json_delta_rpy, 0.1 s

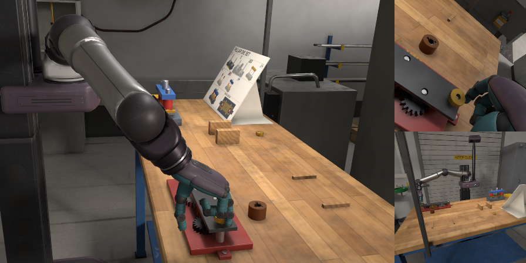R 345 -645 69, 0 0 -100, 100 0 0, 46, tips 15 8 125, 13 94 124, 6 43 74, -10 40 66, -21 39 60. Base. Camera 181 -1253 447, 22 92 -31, 97 -22 4

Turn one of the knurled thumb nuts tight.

{"arm": {"position": {"x": -2.8, "y": 3.7, "z": 0.1}, "grip": 0.43, "index": {"index_x": 0.6, "index_y": -1.5, "index_z": 0.0}}}
